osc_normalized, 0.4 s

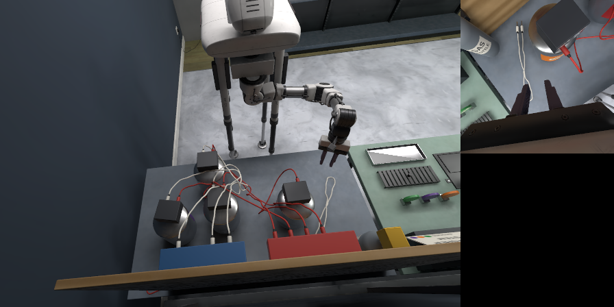R 656 269 1052, 31 -14 -94, -42 -91 0, 30. Base. Camera 1104 -115 1910, -54 -3 -84, 8 99 -9

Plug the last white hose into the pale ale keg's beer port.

[0.000, 0.000, 0.000, 0.000, 0.000, 0.000, 0.46, 0.471, 0.000, 0.003]
